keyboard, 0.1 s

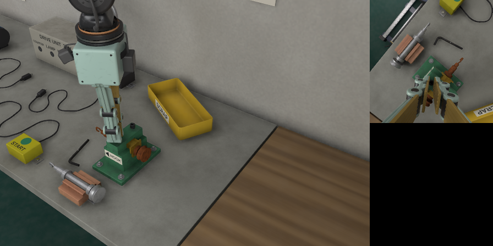R -157 564 673, 0 100 1, 5 -1 100, 10. Camera 1482, 1 62 78, 100 -1 0

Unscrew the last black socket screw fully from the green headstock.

> q8 x2
